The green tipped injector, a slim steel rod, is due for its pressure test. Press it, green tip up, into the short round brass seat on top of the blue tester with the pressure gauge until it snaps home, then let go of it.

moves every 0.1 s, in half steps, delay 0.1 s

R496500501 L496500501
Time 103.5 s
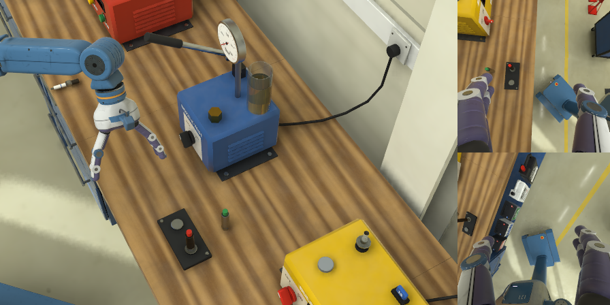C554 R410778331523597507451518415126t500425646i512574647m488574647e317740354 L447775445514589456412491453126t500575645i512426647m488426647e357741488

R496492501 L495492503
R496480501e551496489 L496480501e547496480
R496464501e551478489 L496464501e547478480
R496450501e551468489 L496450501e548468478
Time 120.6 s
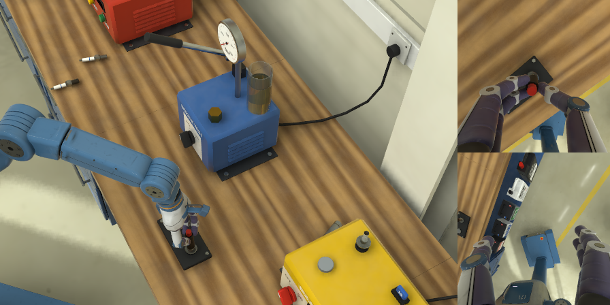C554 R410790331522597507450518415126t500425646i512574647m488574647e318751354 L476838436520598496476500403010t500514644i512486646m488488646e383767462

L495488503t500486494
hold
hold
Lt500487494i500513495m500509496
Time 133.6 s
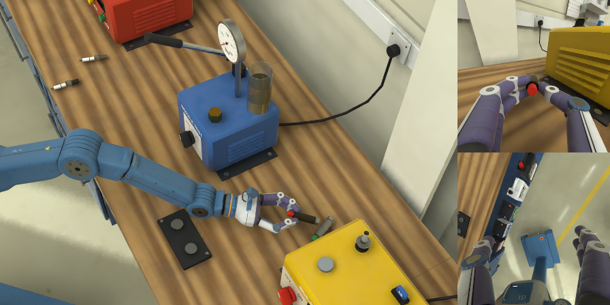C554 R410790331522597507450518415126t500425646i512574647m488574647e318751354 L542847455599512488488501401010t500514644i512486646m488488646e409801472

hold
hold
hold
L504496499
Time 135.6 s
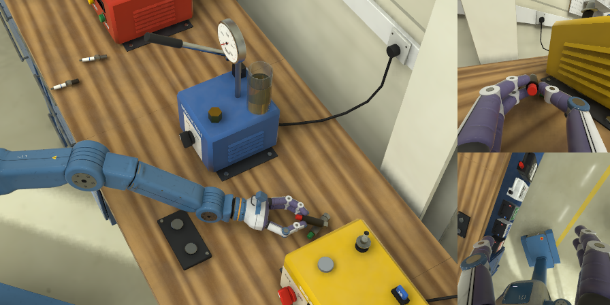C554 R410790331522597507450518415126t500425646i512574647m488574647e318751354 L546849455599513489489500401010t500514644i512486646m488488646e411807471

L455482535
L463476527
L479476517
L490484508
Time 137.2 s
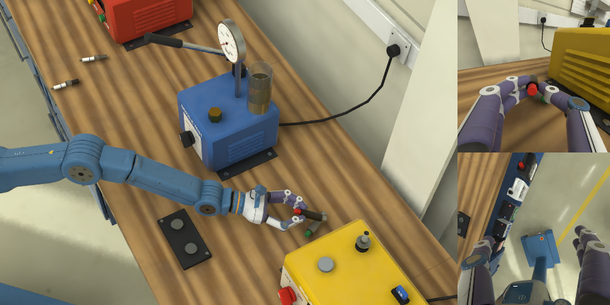C554 R410790331522597507450518415126t500425646i512574647m488574647e318751354 L548848454598517490490500401010t500514644i512486646m488488646e412809470

L492528500
L484524504499498502500
L482520505
L480516505
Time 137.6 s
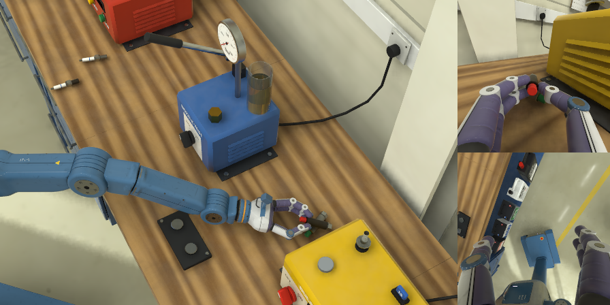C554 R410790331522597507450518415126t500425646i512574647m488574647e318751354 L550851453598516490490500400010t500514644i512486646m488488646e412814469

L479514507
L476512510
L474508513
L472502517
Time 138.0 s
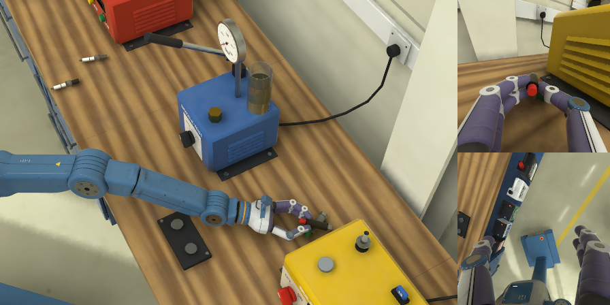C554 R410790331522597507450518415126t500425646i512574647m488574647e318751354 L550852453598516490490500400010t500514644i512486646m488488646e413814469

L469496521500500500500
L463492527
L459492530
L455490535
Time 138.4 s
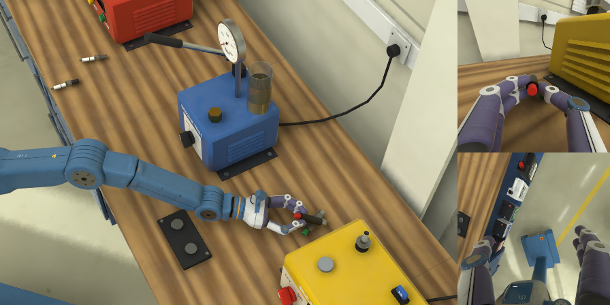C554 R410790331522597507450518415126t500425646i512574647m488574647e318751354 L546851457598515490490500400010t500514644i512486646m488488646e411807472

L454484539
L454482539
L454480539
L463476529
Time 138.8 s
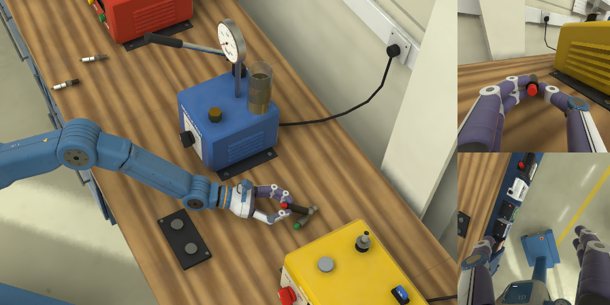C554 R410790331522597507450518415126t500425646i512574647m488574647e318751354 L537849464598515490490500400010t500514644i512486646m488488646e407796479

L479476517
L489482509
hold
hold
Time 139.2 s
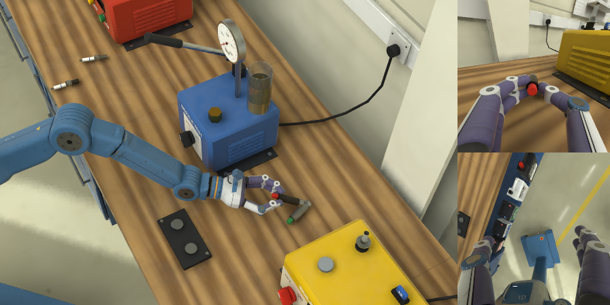C554 R410790331522597507450518415126t500425646i512574647m488574647e318751354 L532845468598515490490500400010t500514644i512486646m488488646e404790484

hold
hold
hold
hold
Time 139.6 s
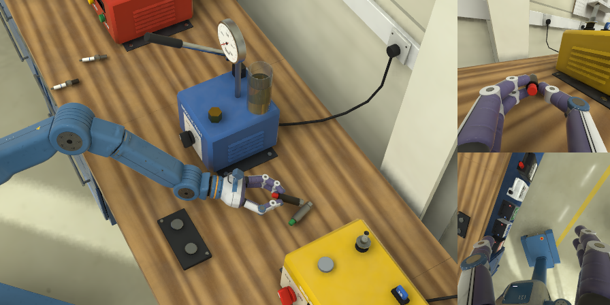C554 R410790331522597507450518415126t500425646i512574647m488574647e318751354 L533845468598515490490500400010t500514644i512486646m488488646e404790484

hold
hold
hold
hold
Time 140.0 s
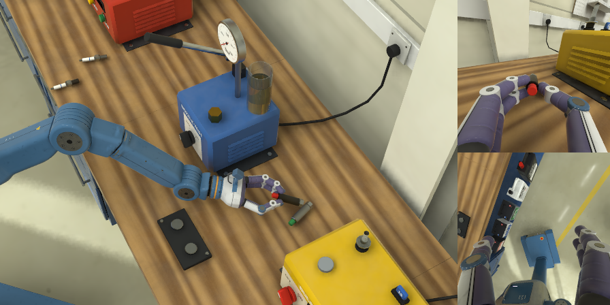C554 R410790331522597507450518415126t500425646i512574647m488574647e318751354 L533845468598515490490500400010t500514644i512486646m488488646e404790484

hold
hold
L504496493
L515498483500498500500
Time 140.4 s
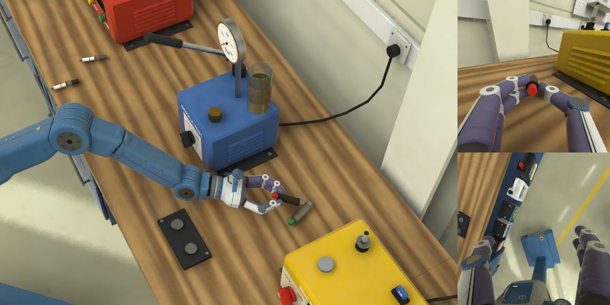C554 R410790331522597507450518415126t500425646i512574647m488574647e318751354 L533845468598515490490500400010t500514644i512486646m488488646e404790484

L523504475500496500500
L526512472500494500500
L515522481
L502524494
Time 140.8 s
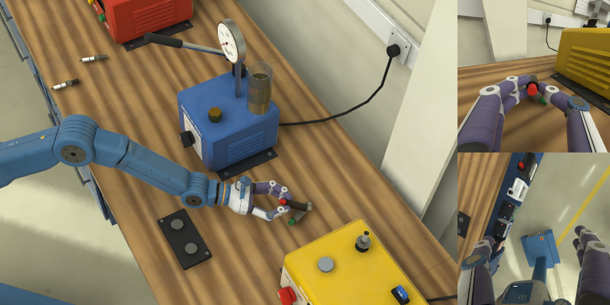C554 R410790331522597507450518415126t500425646i512574647m488574647e318751354 L538847463598516493493500400010t500514644i512486646m488488646e407796477

L495518503
L495510505
L495502505
L493502504
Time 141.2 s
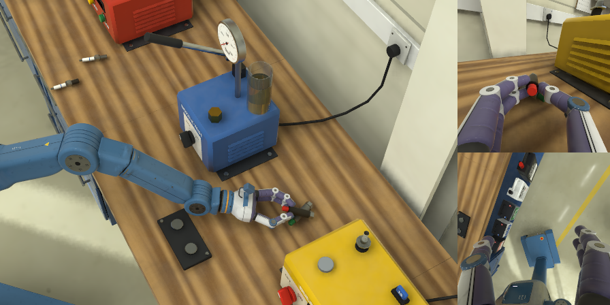C554 R410790331522597507450518415126t500425646i512574647m488574647e318751354 L539851462599516493493500400010t500514644i512486646m488488646e409800475

L490502506
L487500511
L481496518
L478492521
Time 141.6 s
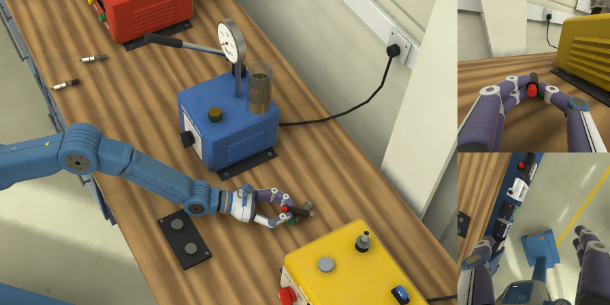C554 R410790331522597507450518415126t500425646i512574647m488574647e318751354 L538852462599516493493500400010t500514644i512486646m488488646e408799476

L472490526
L465488530
L459486535
L456486538
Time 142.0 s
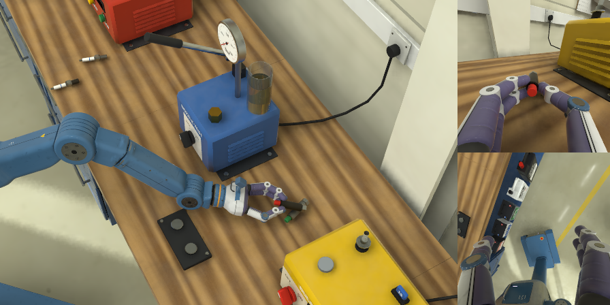C554 R410790331522597507450518415126t500425646i512574647m488574647e318751354 L533851467599516493493500400010t500514644i512486646m488488646e406794481

L452482541
L452478539
L465476530
L478476519
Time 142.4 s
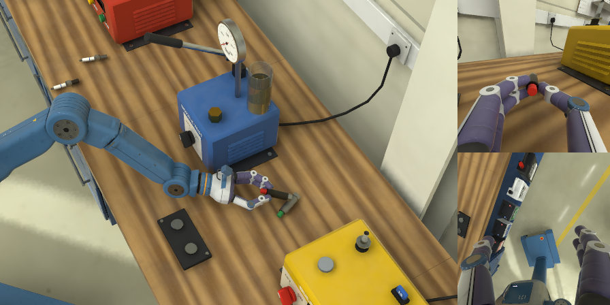C554 R410790331522597507450518415126t500425646i512574647m488574647e318751354 L524848474599516493493500400010t500514644i512486646m488488646e400787491

L489484509
hold
hold
hold
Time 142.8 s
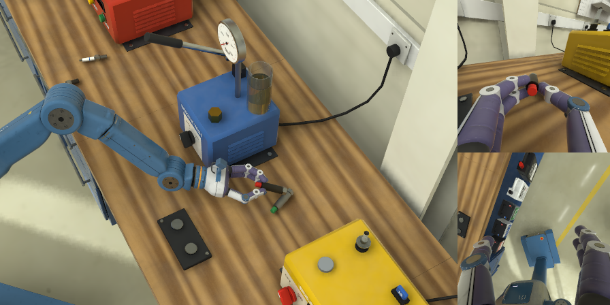C554 R410790331522597507450518415126t500425646i512574647m488574647e318751354 L522845476598516493493500400010t500514644i512486646m488488646e398784494

Li500513495
hold
hold
hold
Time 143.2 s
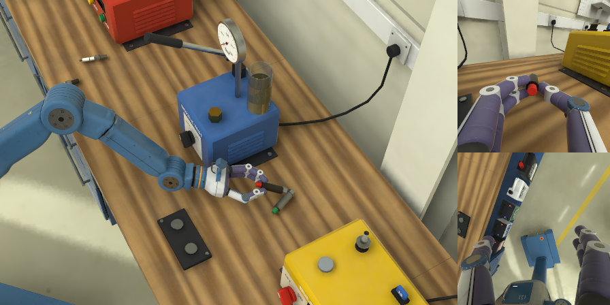C554 R410790331522597507450518415126t500425646i512574647m488574647e318751354 L522845476598516493493500400010t500514644i512486646m488488646e398784494

hold
L495494505
hold
hold
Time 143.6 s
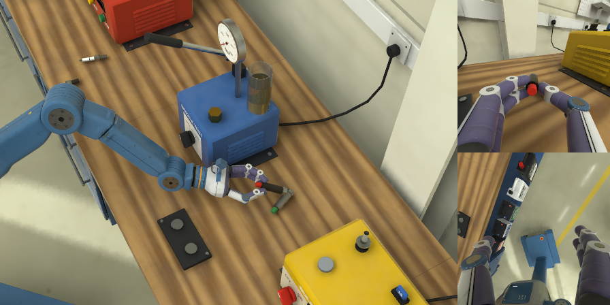C554 R410790331522597507450518415126t500425646i512574647m488574647e318751354 L522845476599516493493500400010t500514644i512486646m488488646e398784494

hold
hold
Lt500489496m500506498
hold
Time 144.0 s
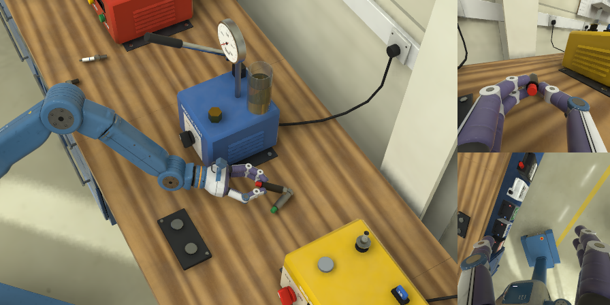C554 R410790331522597507450518415126t500425646i512574647m488574647e318751354 L522845476598516493493500400010t500514644i512486646m488488646e398784494

hold
L501496496500494500500
L508496488501486502500i500512495m500505498
L515496475500476506500t500489495
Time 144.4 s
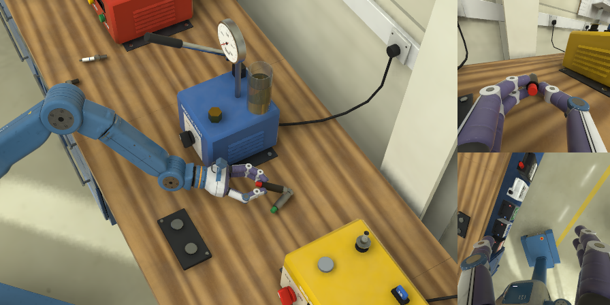C554 R410790331522597507450518415126t500425646i512574647m488574647e318751354 L523845476599516495495500400010t500514645i512486646m488488646e398784493

L518498465500470508500
L515508467500472506500i500511495
L508520477501478504500
L503524490499486504500
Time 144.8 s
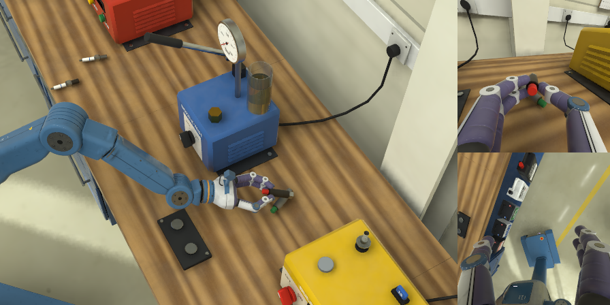C554 R410790331522597507450518415126t500425646i512574647m488574647e318751354 L527846470597521512513500401010t500514645i512486646m488488646e401785478

L498518501i500513495m500506498
L495510505
L495506505
L495504505
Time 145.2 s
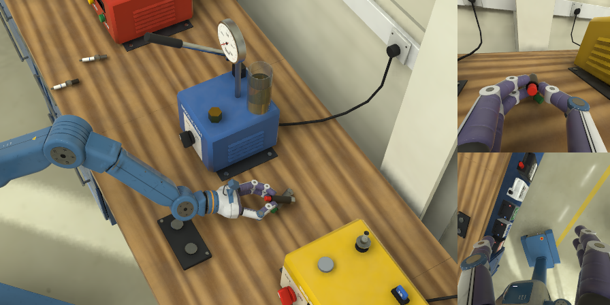C554 R410790331522597507450518415126t500425646i512574647m488574647e318751354 L528850469596523518519500402010t500514645i512486646m488488646e403788473

L495504505
L490500508
L485496510
L481492516
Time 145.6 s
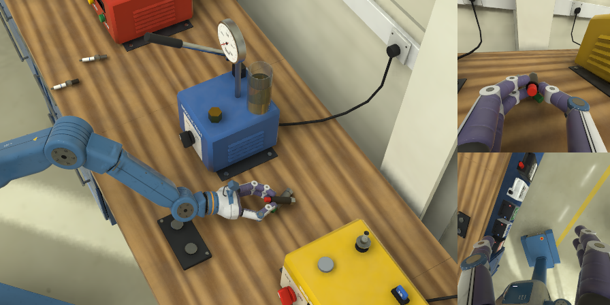C554 R410790331522597507450518415126t500425646i512574647m488574647e318751354 L528851469596522518519500402010t500514645i512486646m488488646e403789473

L476490520
L470488527
L465486530
L459484536
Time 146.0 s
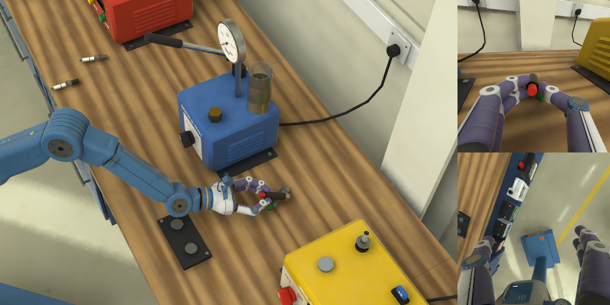C554 R410790331522597507450518415126t500425646i512574647m488574647e318751354 L524850472596522518518500402010t500514645i512486646m488488646e401785477

L458484538
L467480530
L479478517
L490484508
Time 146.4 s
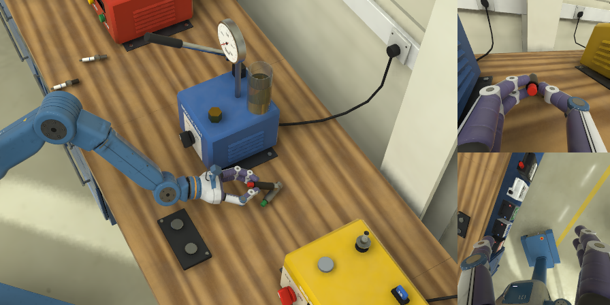C554 R410790331522597507450518415126t500425646i512574647m488574647e318751354 L517847479596522518518500402010t500514645i512486646m488488646e397780485

hold
L495498503
hold
hold
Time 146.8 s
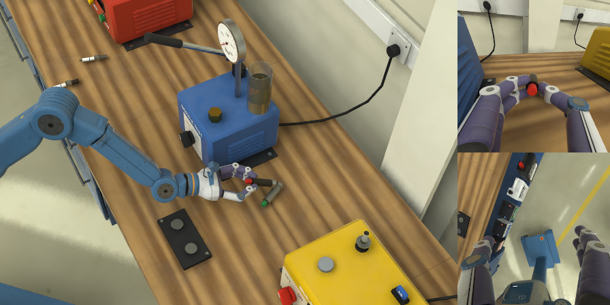C554 R410790331522597507450518415126t500425646i512574647m488574647e318751354 L516845479596523518519500402010t500514645i512486646m488488646e396779486

hold
hold
hold
L493490494498506501500
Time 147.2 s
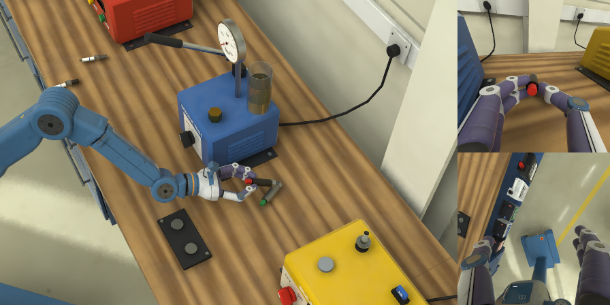C554 R410790331522597507450518415126t500425646i512574647m488574647e318751354 L516845479596523518519500402010t500514645i512486646m488488646e396779486

L490484485492510506500
L487478480487512509500
L484476475485514510500
L483476472484516512500
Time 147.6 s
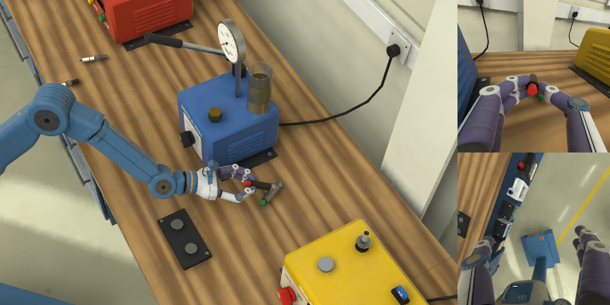C554 R410790331522597507450518415126t500425646i512574647m488574647e318751354 L514843475596528509511494401010t500514645i512486646m488488646e392775488

L482476468483516516500
L478476465485518519500
L477474463485520519500
L473474463485522519500
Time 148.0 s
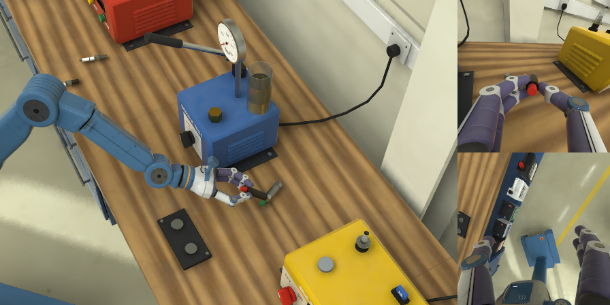C554 R410790331522597507450518415126t500425646i512574647m488574647e318751354 L512839468592538496502484401010t500514645i512486646m488488646e388771490

L470470467486522521500
L467470468489522524500
L466474464493522525500
L465478461499520527500
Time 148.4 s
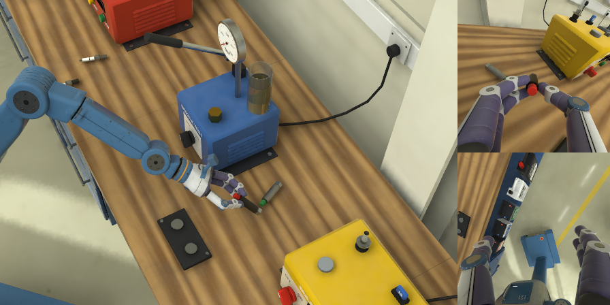C554 R410790331522597507450518415126t500425646i512574647m488574647e318751354 L506835458582552475489473404010t500514645i512486646m488488646e383767492

L464476463501520525500
L462482465505518528500
L461486467509518527500
L460490470513516528500
